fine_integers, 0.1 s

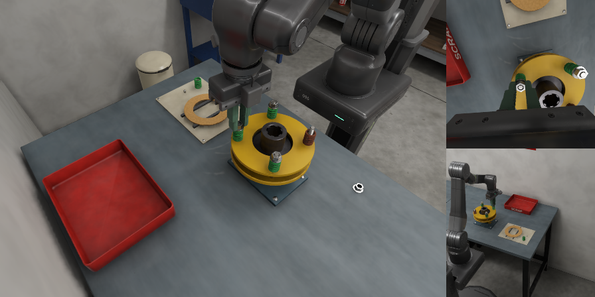R 548 1 170, 0 0 -100, -99 14 0, 16. Base. Camera 843 299 581, -41 -49 -77, -76 65 -1
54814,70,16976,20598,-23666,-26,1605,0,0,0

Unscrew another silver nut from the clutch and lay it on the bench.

54807,31,16885,25935,-17636,-20,805,-4,-10,-1
